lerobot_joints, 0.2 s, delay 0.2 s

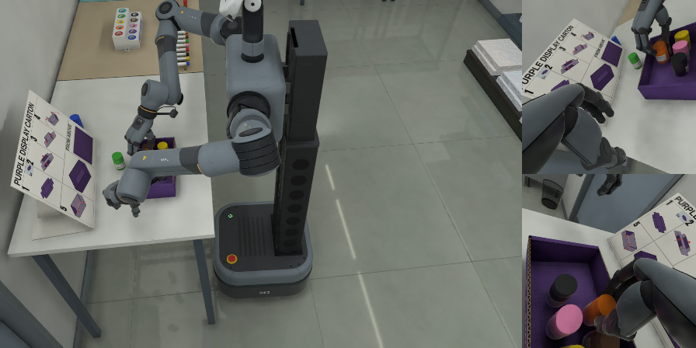R joints 74 55 -92 133 36 -52 65, 429 40 883, 0 0 -100, 67 74 0, 28, tips 17 22 124, 25 67 125, 6 64 124, -14 43 56. L joints 24 125 -37 134 132 -26 -32, 437 322 951, 1 -1 -100, -73 69 -1, 52, tips 16 -12 124, 27 -81 125, 6 -81 124, -13 -40 66. Torso joints 616. Base. Camera 119 1104 1989, -6 -65 -76, -100 7 2
{"right_j1.pos": 74.3, "right_j2.pos": 55.4, "right_j3.pos": -92.4, "right_j4.pos": 133.4, "right_j5.pos": 36.2, "right_j6.pos": -51.8, "right_j7.pos": 65.0, "right_grip.pos": 29, "right_thumb_x.pos": 17.0, "right_thumb_y.pos": 21.6, "right_thumb_z.pos": 123.5, "right_index_x.pos": 25.3, "right_index_y.pos": 66.9, "right_index_z.pos": 125.1, "right_middle_x.pos": 5.6, "right_middle_y.pos": 64.5, "right_middle_z.pos": 124.2, "right_ring_x.pos": -13.5, "right_ring_y.pos": 42.7, "right_ring_z.pos": 56.4, "left_j1.pos": 24.5, "left_j2.pos": 125.3, "left_j3.pos": -37.1, "left_j4.pos": 134.2, "left_j5.pos": 132.2, "left_j6.pos": -26.5, "left_j7.pos": -32.5, "left_grip.pos": 54, "left_thumb_x.pos": 16.5, "left_thumb_y.pos": -12.4, "left_thumb_z.pos": 123.6, "left_index_x.pos": 26.7, "left_index_y.pos": -81.0, "left_index_z.pos": 124.7, "left_middle_x.pos": 5.6, "left_middle_y.pos": -80.7, "left_middle_z.pos": 124.2, "left_ring_x.pos": -13.1, "left_ring_y.pos": -40.5, "left_ring_z.pos": 66.4, "t1.pos": 616.5, "forward.pos": 0.0, "left.pos": 0.0, "turn_left.pos": 0.0}

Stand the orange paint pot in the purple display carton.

{"right_j1.pos": 72.8, "right_j2.pos": 53.9, "right_j3.pos": -94.6, "right_j4.pos": 131.4, "right_j5.pos": 32.5, "right_j6.pos": -50.5, "right_j7.pos": 66.3, "right_grip.pos": 14, "right_thumb_x.pos": 19.2, "right_thumb_y.pos": 39.7, "right_thumb_z.pos": 119.4, "right_index_x.pos": 24.3, "right_index_y.pos": 56.5, "right_index_z.pos": 122.3, "right_middle_x.pos": 5.6, "right_middle_y.pos": 58.1, "right_middle_z.pos": 122.0, "right_ring_x.pos": -13.4, "right_ring_y.pos": 42.7, "right_ring_z.pos": 56.3, "left_j1.pos": 24.4, "left_j2.pos": 125.2, "left_j3.pos": -37.0, "left_j4.pos": 134.1, "left_j5.pos": 132.1, "left_j6.pos": -26.6, "left_j7.pos": -32.4, "left_grip.pos": 54, "left_thumb_x.pos": 16.5, "left_thumb_y.pos": -12.2, "left_thumb_z.pos": 123.6, "left_index_x.pos": 26.9, "left_index_y.pos": -81.1, "left_index_z.pos": 124.7, "left_middle_x.pos": 5.6, "left_middle_y.pos": -80.8, "left_middle_z.pos": 124.2, "left_ring_x.pos": -13.3, "left_ring_y.pos": -40.5, "left_ring_z.pos": 65.9, "t1.pos": 616.5, "forward.pos": 0.3, "left.pos": 0.0, "turn_left.pos": 0.0}
